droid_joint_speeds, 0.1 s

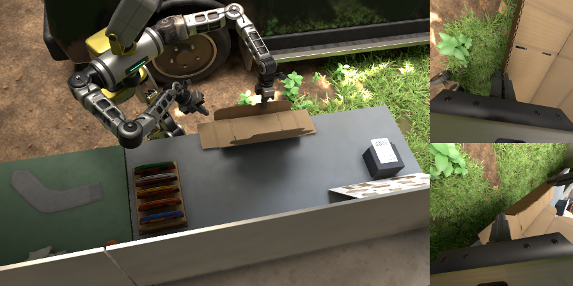R joints 91 5 -101 115 44 -67 160, 374 140 824, 50 46 -74, 42 62 67, 0. L joints 106 60 -114 84 103 -65 -104, 531 355 826, 24 -15 -96, 79 -54 28, 3. Torso joints 273. Base. Camera 993 -538 2146, -32 39 -87, 72 70 5

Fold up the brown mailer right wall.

[-0.57, -0.20, 0.26, -0.55, -0.24, -0.09, -0.53, 1.00, -0.13, 0.00, -0.04, 0.02, -0.05, 0.17, 0.01, 1.00, 0.071, 0.000, 0.000, 0.00]
